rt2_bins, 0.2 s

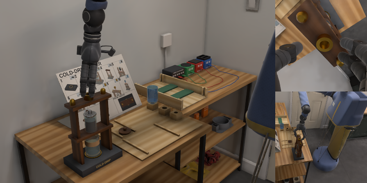R 729 261 1101, 11 9 -99, -70 71 -1, 69, tips 0 -47 177, 15 45 178, -15 45 178. Camera -163 981 1560, 62 -68 -39, -75 -66 -2

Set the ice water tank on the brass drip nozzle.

0 132 107 139 123 120 146 137 128 128 128 128 128 128 128 128 128
